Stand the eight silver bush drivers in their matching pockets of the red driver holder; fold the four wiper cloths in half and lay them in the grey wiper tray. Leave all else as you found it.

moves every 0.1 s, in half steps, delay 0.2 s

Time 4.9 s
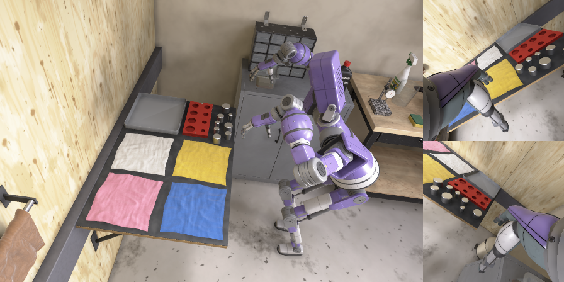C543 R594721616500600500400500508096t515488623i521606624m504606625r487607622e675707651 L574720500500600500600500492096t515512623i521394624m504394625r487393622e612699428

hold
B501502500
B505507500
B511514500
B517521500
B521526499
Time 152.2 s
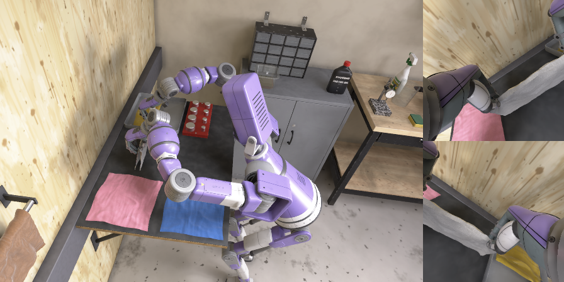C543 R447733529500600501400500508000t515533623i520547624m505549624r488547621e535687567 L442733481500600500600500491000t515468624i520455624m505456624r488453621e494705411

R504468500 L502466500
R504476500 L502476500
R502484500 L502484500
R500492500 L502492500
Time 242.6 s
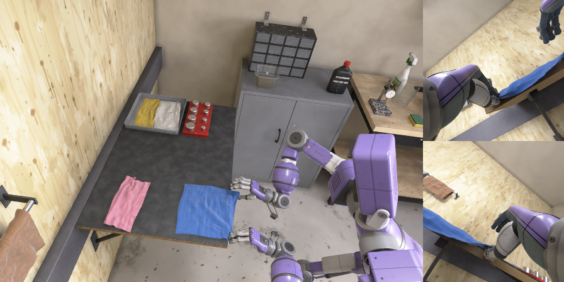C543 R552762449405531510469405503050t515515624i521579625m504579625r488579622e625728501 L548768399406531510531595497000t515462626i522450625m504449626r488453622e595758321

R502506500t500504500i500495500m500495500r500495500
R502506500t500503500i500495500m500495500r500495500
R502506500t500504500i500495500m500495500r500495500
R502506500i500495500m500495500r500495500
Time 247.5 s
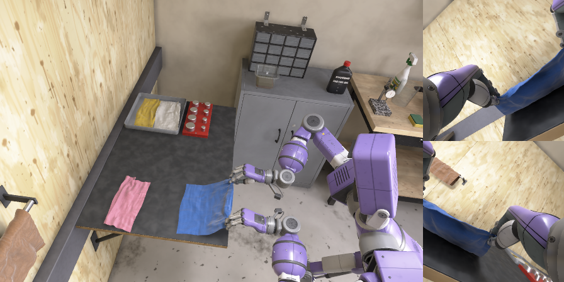C543 R547744450422562508438422506000t515538625i523549625m504548626r488547622e636709507 L541744401422562508561579493000t515462625i522450625m504450626r488453622e590740320

R480466503499500490500 L482466503499500488500
R476458505499500486500 L476456505499502486500e492462506
R470448506499500482500 L472446506499502482500
R465440508499500480500 L468438506499500480500
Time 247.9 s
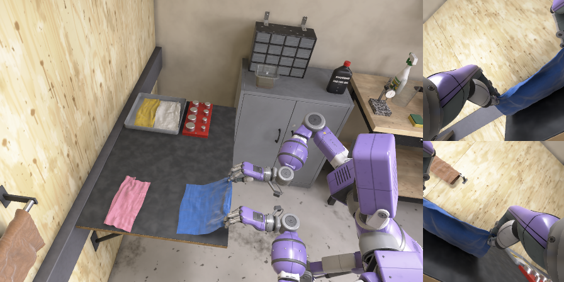C543 R544739451425566508434425507000t515538625i523549625m504548626r488547622e636704506 L539740401426566508566575493000t515462625i522450625m504450626r488453622e588735321

R463430510497502478500 L463432510497500478500
R461428512497502476500 L459428512497500476500e490442529
R461426514497500476500 L459424514497500476500e492438536
R461426516497500476500 L461424514497500478500e496438538
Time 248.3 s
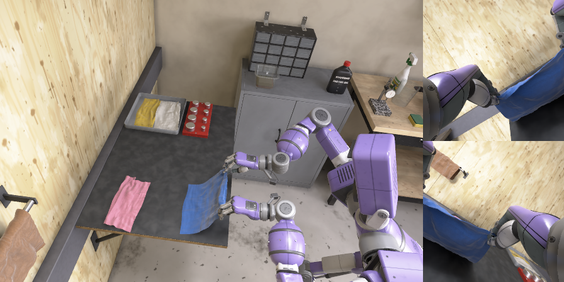C543 R538729452435575508425434508000t515538625i523549625m504548626r488547622e637696503 L533729403435575507575566492000t514462625i522450625m504450626r488453622e587728324

R461424518497500478500 L463424518499500478500
R463430520497500478500 L465428520499500480500
R467436522497500480500 L467434522499500482500
R471438522497500482500 L469436522497500484500
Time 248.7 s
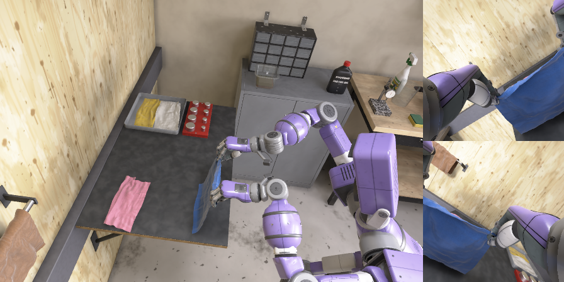C543 R529712456450586506414450509000t515538625i523549625m504548626r488547622e636681494 L524712406451587506586550491000t514462625i522450625m504450626r488453622e585712336

R475444521497500484500 L473444522497500486500
R479454519499500488500 L477454519499500488500
R483466515501500490500 L481464515501500490500
R489478511500500494500 L487476509500500494500
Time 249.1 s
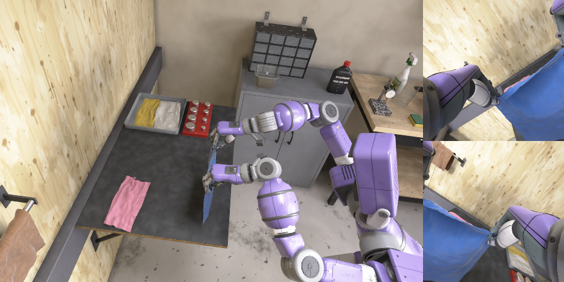C543 R523699460462592504408462510000t515538625i523549625m504548626r488547622e631677487 L518699411462592504592538490000t514462625i522450625m504449626r488453622e588701349

R494488506 L494488504
L498496502500500500500
hold
hold
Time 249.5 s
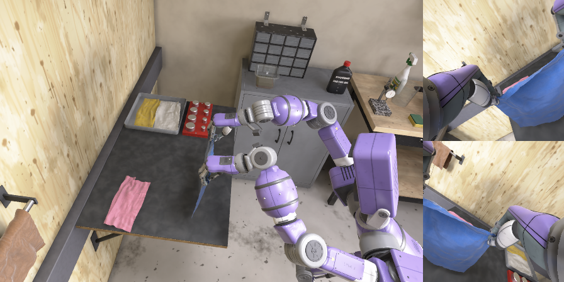C543 R521695462465594504407465509000t515538625i523549625m504548626r488547622e629677484 L516695413466594504593534490000t514462625i522451625m504449626r488453622e589698353

hold
hold
hold
R500500500500500498500 B502498500
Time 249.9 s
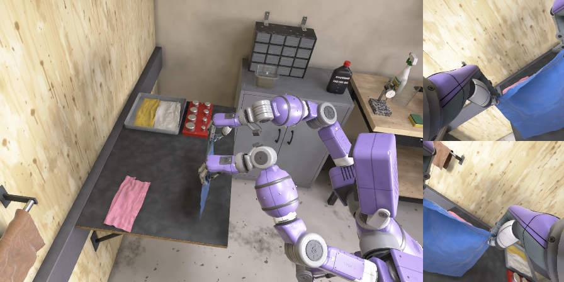C543 R521695462465594504407465510000t515538625i523549625m504548626r488547622e629677485 L516695413466594504593535490000t514462625i522451625m504449626r488453622e589698353

B503495500
B505492500
B507489500
B508487500
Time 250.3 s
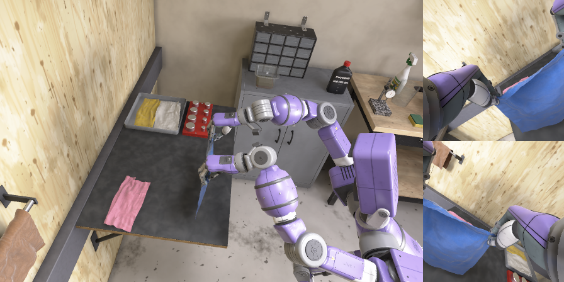C543 R521695463466594504407466509000t515538625i523549625m504548626r488547622e628677486 L516695414466594504593535490000t514462625i522450625m504449626r488453622e588698355

B510484501
B511482501
B512480501
B514477500
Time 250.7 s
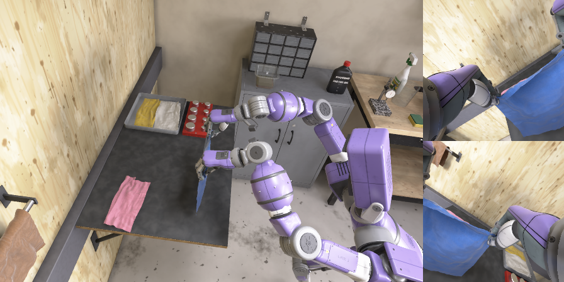C543 R518695469466594504407466509000t515538625i523549625m504548626r488547622e624677493 L513695420466594504593535490000t514462625i522450625m504449626r488453622e585698361

B516475500
B517474501
B518472501
B519469501
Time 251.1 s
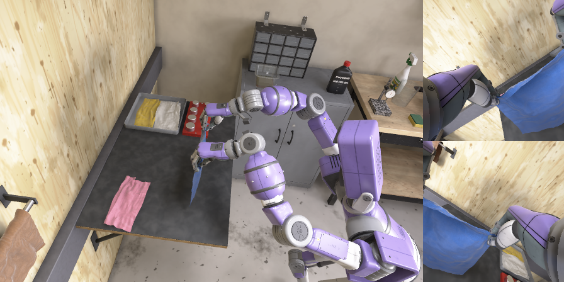C543 R512695480466594504407466509000t515538625i523549625m504548626r488547622e619677503 L507695430466594504593535490000t514462625i522450625m504449626r488453622e580698372

B520468501
B521466501
B522465501
B523464501
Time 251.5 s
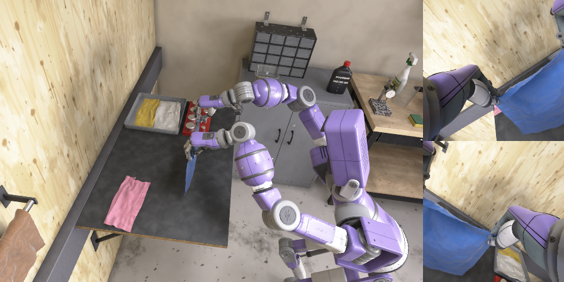C543 R505695493466594504407466509000t515538625i523549625m504548626r488547622e612677517 L501695443466594504593535490000t514462625i522450625m504449626r488453622e573698386

B524462501
B524460500
B525460501
B526460501
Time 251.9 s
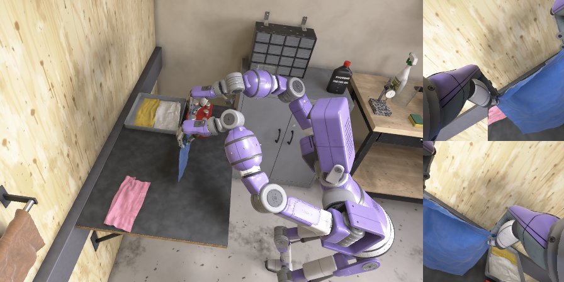C543 R497695508466594504406466509000t515538625i523549625m504548626r488547622e603677534 L492695459466594504593535491000t514462625i522450625m504449626r488453622e564698402

B526459501
B526458501
B526458501
B526458501
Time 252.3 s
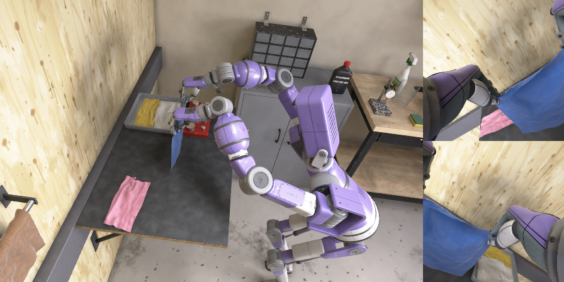C543 R487695526466594504406466509000t515538625i523549625m504548626r488547622e594677552 L483695477466594504593534491000t514462625i522450625m504449626r488453622e555698420

B526459501
B526459501
B526459501
B525460501
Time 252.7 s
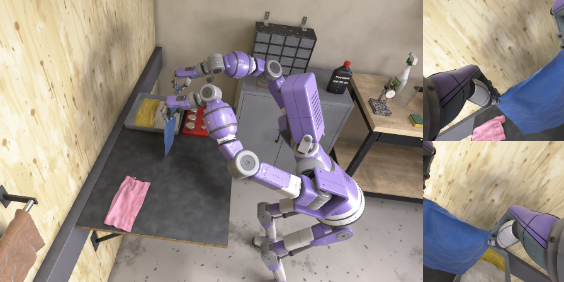C543 R478695544466594504406466508000t515538625i523549625m504548626r488547622e584677570 L474695495466594504593535491000t514462625i522450625m504449626r488453622e546698438

B524461501
B524462501
B523463501
B522464501
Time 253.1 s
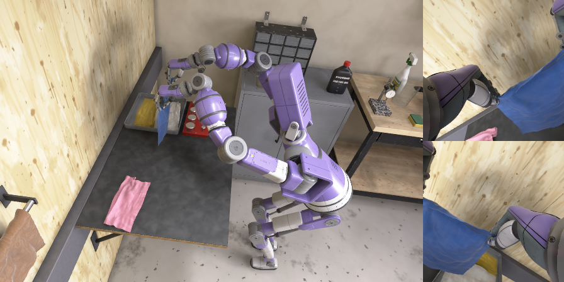C543 R469695561466594504406466508000t515538625i523549625m504548626r488547622e575677587 L464695512466594504593535491000t514462625i522450625m504449626r488453622e537698456

B522465501
B521467501
B520469501
B519470501
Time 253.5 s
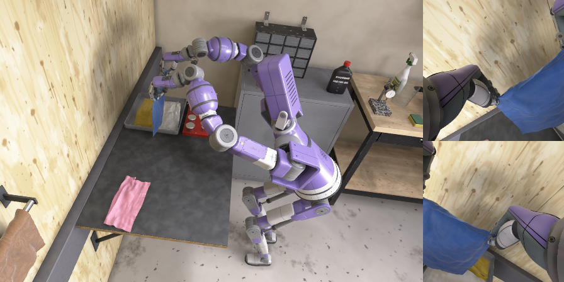C543 R460695577466594503406466508000t515538625i523549625m504548626r488547622e566677603 L456695527466594504593535492000t514462625i522450625m504449626r488453622e529698471

B517472500
B516474500
B515476500
B514478501
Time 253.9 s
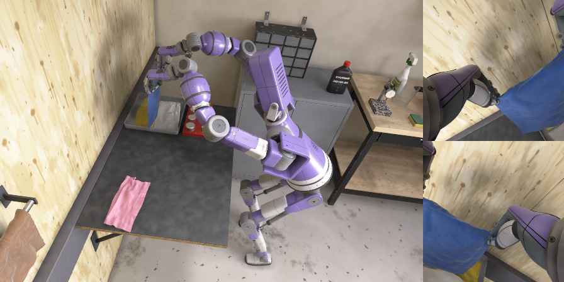C543 R453695590466594503406466508000t515538625i523549625m504548626r488547622e560677615 L449695540466594504594534492000t514462625i522450625m504449626r488453622e523698483

B512481501
B511483501
B509485500
B508488500
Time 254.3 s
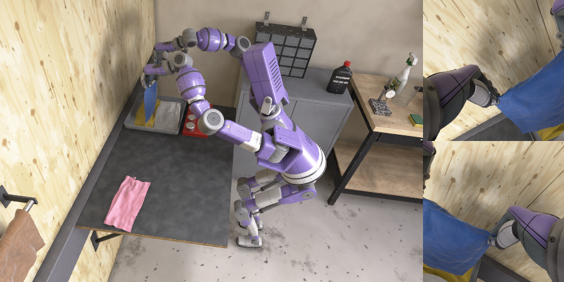C543 R448695598466594503406466507000t515538625i523549625m504548626r488547622e555677624 L444695549466594503594534492000t514462625i522450625m504449626r488453622e518698492

B506491500
B504493500
B502495500
hold
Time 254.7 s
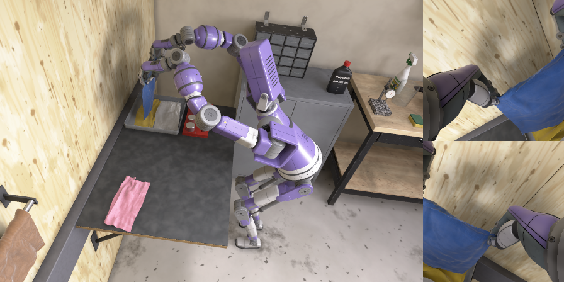C543 R446695603466594503406466507000t515538625i523549625m504548626r488547622e553677628 L442695554466594503594535492000t514462625i522450625m504449626r488453622e516698496

hold
hold
hold
hold
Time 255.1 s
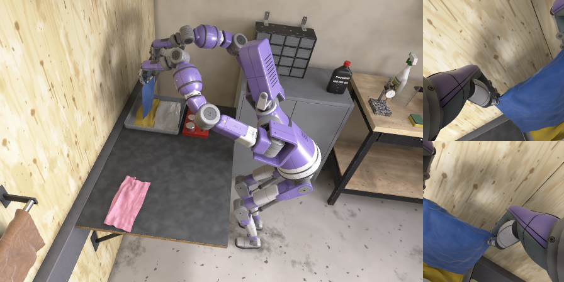C543 R446695604466594503406466507000t515538625i523549625m504548626r488547622e553677629 L442695555466594503594535492000t514462625i522450625m504449626r488453622e516698497

hold
hold
hold
hold
